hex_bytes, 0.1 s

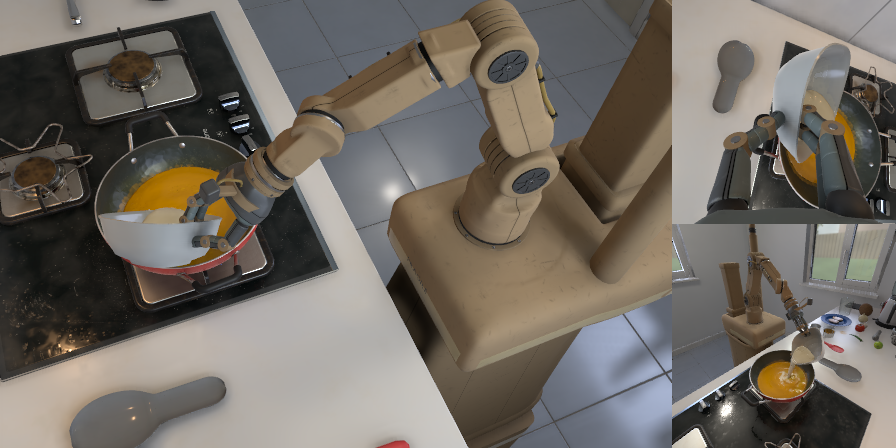R -136 730 478, -67 70 -23, -56 -29 78, 0, tips 0 -6 121, 10 8 124, -10 6 123. Camera 948, 5 82 57, 100 -6 0

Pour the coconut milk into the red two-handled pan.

81082081682982C880FFF800800800800800800800800800
